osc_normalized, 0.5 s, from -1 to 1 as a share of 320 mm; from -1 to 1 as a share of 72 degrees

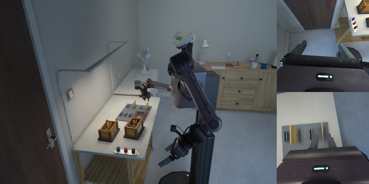R 280 -596 131, -18 -50 -84, -94 33 1, 30. L 269 510 377, 65 -21 -73, -38 -92 -8, 110. Base. Camera 394 1252 1055, -2 -91 -41, -100 4 -4

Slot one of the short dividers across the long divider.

[0.009, 0.005, -0.046, 0.002, -0.006, -0.001, 0.45, 0.000, 0.000, 0.000, 0.000, 0.000, 0.000, -1.00, 0.000, 0.000, 0.000]
